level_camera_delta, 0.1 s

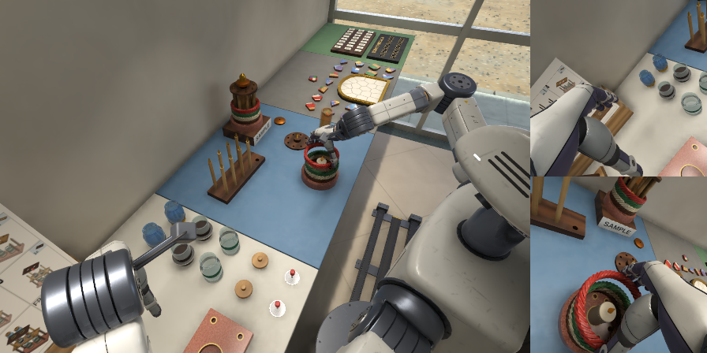R 178 668 711, -1 100 0, -51 0 86, 96, tips 15 -21 118, 21 113 121, 4 111 123, -13 106 121, -28 102 103. L -229 462 181, 0 100 0, 68 0 -73, 96, tips 15 12 123, 21 -106 124, 4 -106 125, -13 -107 122, -28 -104 102. Base. Camera 792, -2 74 67, 100 3 0

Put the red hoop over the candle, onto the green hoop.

R507513503500500499500t498508502i500487504m501494501r501497501l500501500 L499500500500500500500 B500500500
